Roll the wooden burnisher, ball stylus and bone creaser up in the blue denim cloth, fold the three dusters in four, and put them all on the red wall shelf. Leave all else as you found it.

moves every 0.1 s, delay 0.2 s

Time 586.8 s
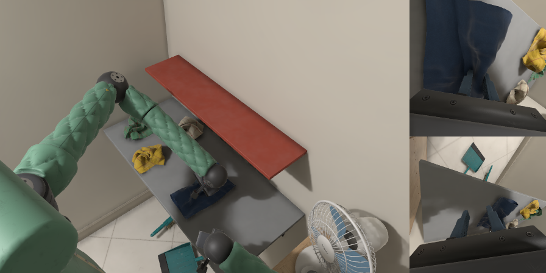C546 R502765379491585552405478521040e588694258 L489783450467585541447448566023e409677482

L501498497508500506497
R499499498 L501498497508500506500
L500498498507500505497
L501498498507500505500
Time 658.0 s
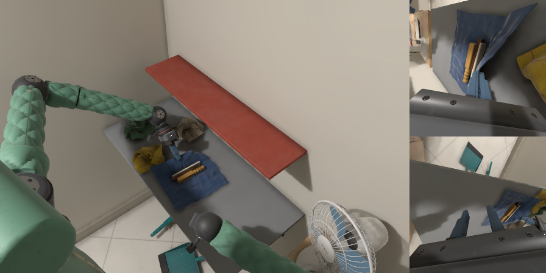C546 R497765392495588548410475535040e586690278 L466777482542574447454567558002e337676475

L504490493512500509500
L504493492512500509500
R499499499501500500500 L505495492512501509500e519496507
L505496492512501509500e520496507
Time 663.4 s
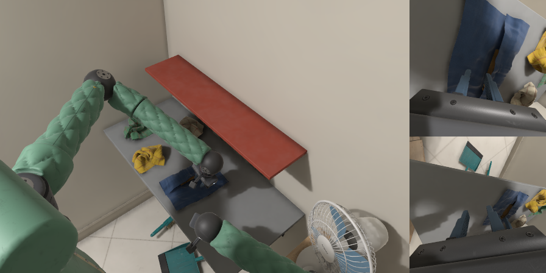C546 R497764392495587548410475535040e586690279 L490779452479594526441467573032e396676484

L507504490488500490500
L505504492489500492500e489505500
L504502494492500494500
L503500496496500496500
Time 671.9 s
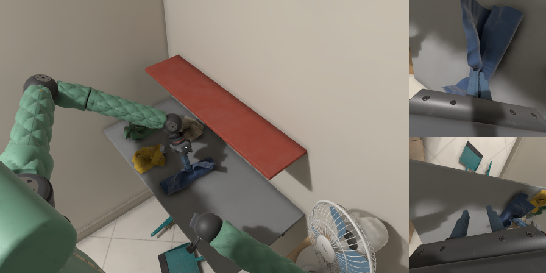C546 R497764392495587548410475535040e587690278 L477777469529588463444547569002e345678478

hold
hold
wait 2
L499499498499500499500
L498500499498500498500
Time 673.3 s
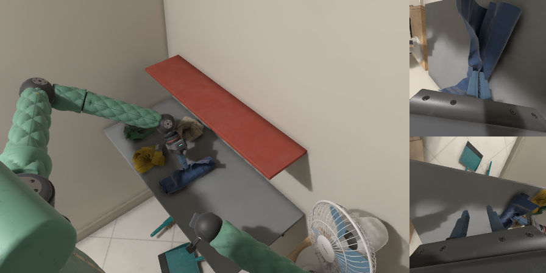C546 R497764392495587548410475535040e586690278 L475780471541575449452566559002e341681476

L498502502494500495500
L498501500497500497500
hold
L499499499
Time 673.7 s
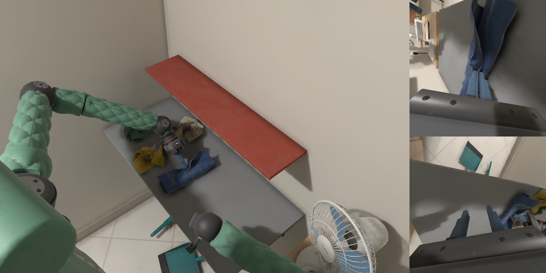C546 R497764392495587548410475535040e587690278 L473782473548564440460577550002e341684476

hold
hold
hold
hold
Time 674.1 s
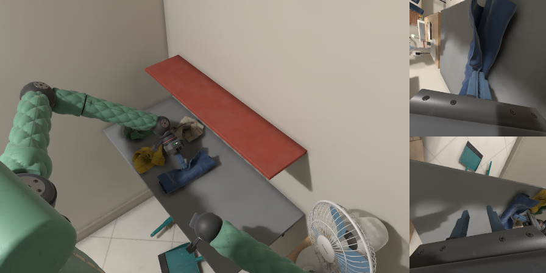C546 R497764392495587548410475535040e587690278 L473783473549563440460578549002e341684476

hold
hold
hold
hold
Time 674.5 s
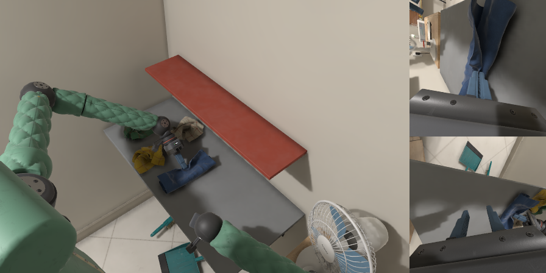C546 R497764392495587548410475535040e587690278 L473783473549563440460578549002e341684476

hold
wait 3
L499498499500500500518
L498498501
L498498502500501500523
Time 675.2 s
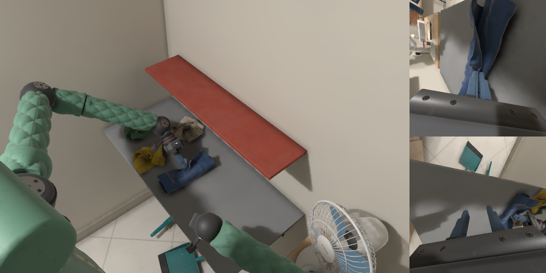C546 R497764392495587548410475535040e587690278 L473783473549563440460578549002e341684476

L496497504501501501500
L495496505503500502504e505497502
L492495507504500503500
L492494508505500504504
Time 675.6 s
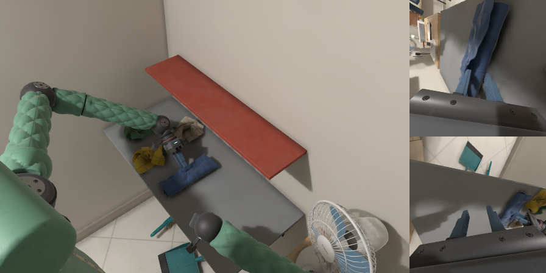C546 R497764392495587548410475535040e587690278 L472783475548563440460577549031e341684476

L491494509507500505500
L492492508508500505504
L492491506509500506500
L493490503509500508503
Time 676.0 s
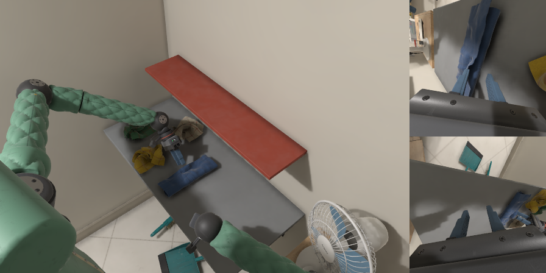C546 R497764392495587548410475535040e586690278 L469781478545570445456571555039e339681475

L495488501510500509500
L496488499511500509504
L496488499511500508500
L497488499510500507500
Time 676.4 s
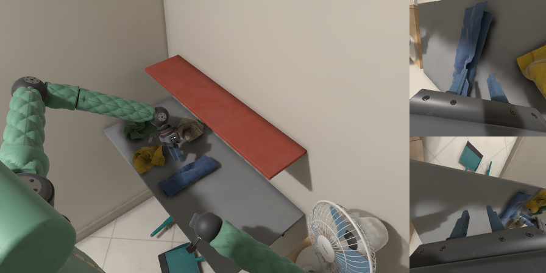C546 R497764392495587548410475535040e586690278 L466778481537581454449558563046e336677475

L498491499507500505500
L499494499504500503500
hold
hold
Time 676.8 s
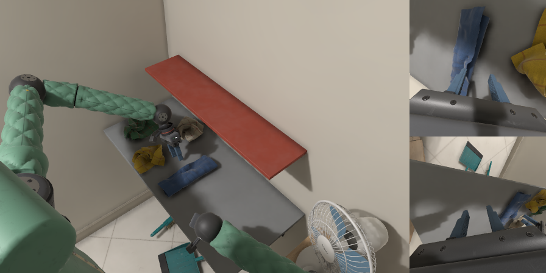C546 R497764392495587548410475535040e586690278 L465774481528590466444544570050e335675475

hold
R499499502500501501500 L499499499
R498501508499502502492 L500500499499500499490
R496504519498503505500 L500502499497500498500
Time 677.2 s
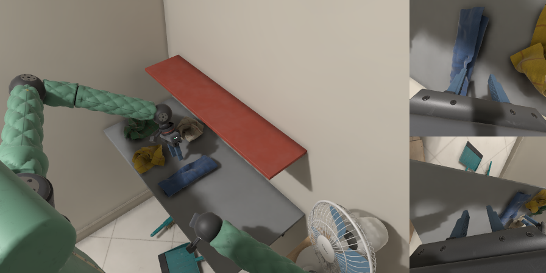C546 R497764392495587548410475535040e586690278 L465773481527591467443543571050e335675475

R495506530498505508484 L501503500495500496480
R493508538497507510500 L501505500494500495500
R492509541497508510492 L501505501494500495490
R492509543497508510500 L501505500493500495500
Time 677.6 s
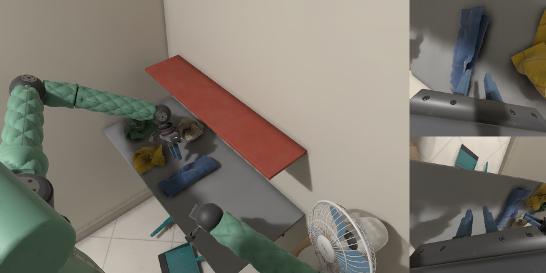C546 R495767402490588546415468541024e584693284 L465775481531587462445548568030e335676475

R492510543497508511494 L502505500493500495490
R493510544497508511500 L502505499494500495500
R493512542497508510500 L502505499494500495500
R494514543497507510500 L503506498495500496500e513507504
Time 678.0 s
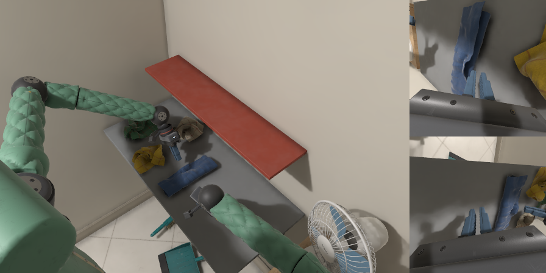C546 R492772421481588543426459553010e579700297 L466778482536581454449559563010e336678475

R496516540497506509490 L503507497496500497497e513506504
R497518539497506508500 L504507496497500497500e513506504
R497518538498506507500 L504508495497500497495
R496516532498505505500 L505508496497500497500
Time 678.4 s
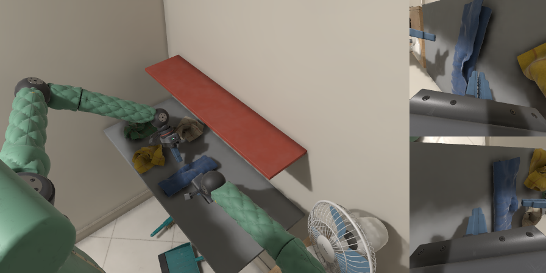C546 R490779439473588540438453562000e571707309 L467782481541575449453566559004e338679475

R496513526499503504500 L504508496497500498500
R495510518500502502500 L504507495497500498500
R495507511 L504505495498500498500
R496504506 L502503497
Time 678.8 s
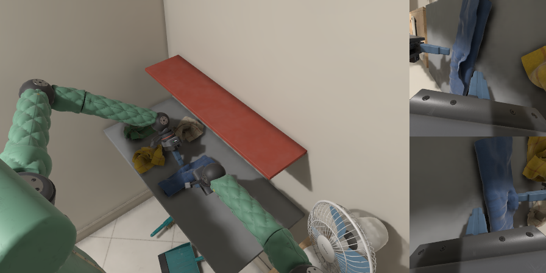C546 R488786453469587539445450567000e562714319 L469786480544571445455570556000e341682476

R498502502500500500500 L501501498
L500499498500500500500
hold
L500498499
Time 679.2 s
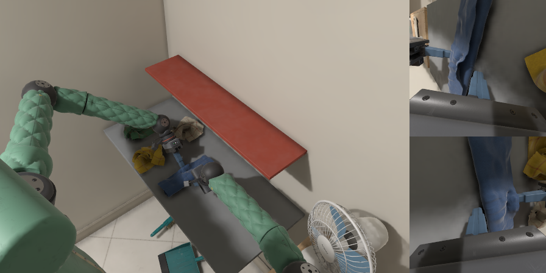C546 R486788455469587539446450568000e559716322 L470788479545570444456572555000e342683476

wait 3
R499498499
L501498498
L502498496
R499499500 L503498494
L503499494
R498498500 L504499494500500499500
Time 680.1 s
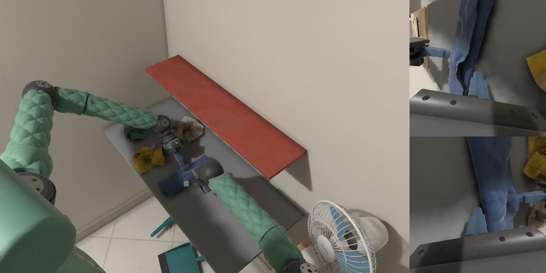C546 R486788455469587539446450568000e559716322 L471788479545570444456572554000e343683476

R498498500 L505498493
L504498492
R499498500 L504498493
L503498494
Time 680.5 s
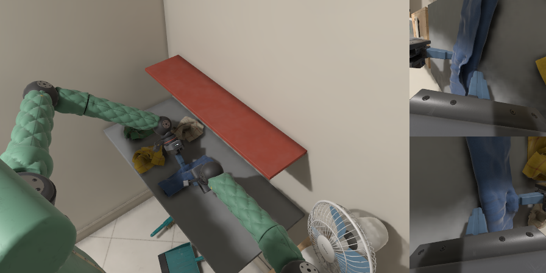C546 R486788456469587539446450568000e559716323 L473788477545569444457572554000e343684477

R499498499 L503498495
R499499499
hold
hold
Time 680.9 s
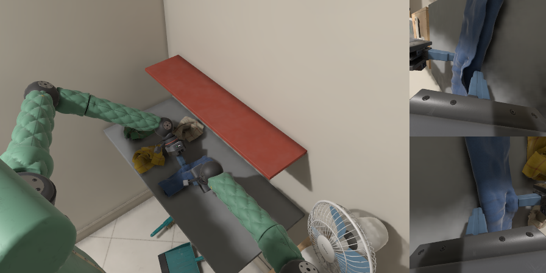C546 R486788456469587539446450568000e559716323 L474788475545569444457572554000e344684477

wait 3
R499498499
R498498500 L500498498
R497498501
R497498501 L500499498
